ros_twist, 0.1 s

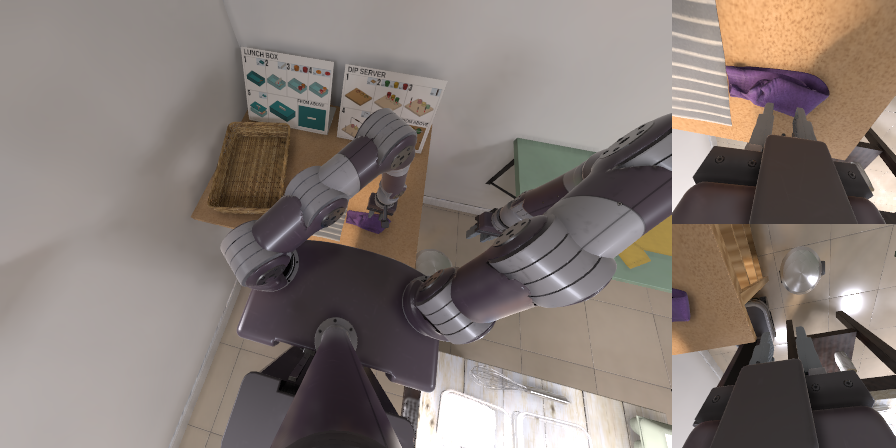R 331 -373 1001, 1 0 -100, 0 -100 0, 34. L 376 -51 888, 0 7 -100, 0 -100 -7, 30. Base. Camera -3 12 1693, 35 9 -93, 25 -97 0

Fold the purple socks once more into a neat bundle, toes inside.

right_twist: {linear: {x: 0.000, y: 0.000, z: 0.000}, angular: {x: 0.00, y: 0.00, z: 0.00}}
right_gripper: {position: 0.034}
left_twist: {linear: {x: 0.004, y: -0.147, z: -0.082}, angular: {x: 0.37, y: -0.01, z: -0.04}}
left_gripper: {position: 0.030}
cmd_vel: {linear: {x: 0.000, y: 0.000}, angular: {z: 0.00}}
